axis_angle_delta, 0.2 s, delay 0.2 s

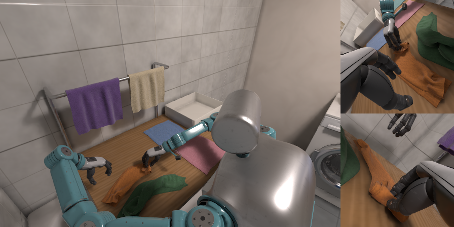R 570 43 28, 26 36 -90, 53 73 44, 5, tips 15 34 124, 22 52 126, 4 55 126. L 597 286 132, 0 -1 -100, 1 100 -1, 50, tips 15 -14 124, 21 -79 126, 4 -79 125. Base. Camera 30 456 762, 57 -64 -51, -75 -66 -1

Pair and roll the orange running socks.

right position: 0.3 -3.6 0.8; rotation: -0.81 0.56 0.20 7.9; gripper: 0.0; thumb: 0.0 0.9 -0.3; index: 0.0 -0.7 -0.2; middle: 0.0 -0.4 -0.2
left position: 0.0 0.0 0.0; gripper: 5.0; thumb: 0.0 0.0 0.0; index: 0.0 -0.1 -0.1; middle: 0.0 0.0 0.0
